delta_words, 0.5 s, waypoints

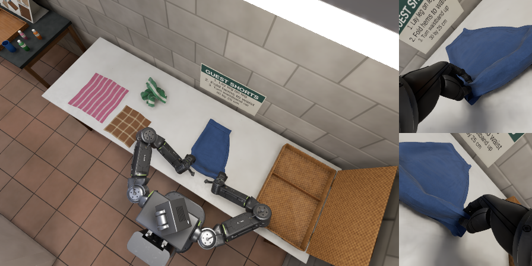R 176 1511 222, -2 100 -5, 49 5 87, 0, tips 17 39 101, 20 52 106, 3 50 105, -10 45 102, -24 47 92. L -16 1511 329, -2 100 -4, -51 -5 -86, 0, tips 14 -38 102, 25 -47 105, 3 -50 105, -11 -45 102, -23 -46 92. Base. Camera 1583, 3 94 34, 100 -3 0

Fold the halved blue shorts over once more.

R up 2 away 1 tipaway 0t500522487i497480492m501491496r500500500l500500500 L up 1 away 1 tipaway 0t502476486i492515493m501510496r500501500l500501500 B500500500
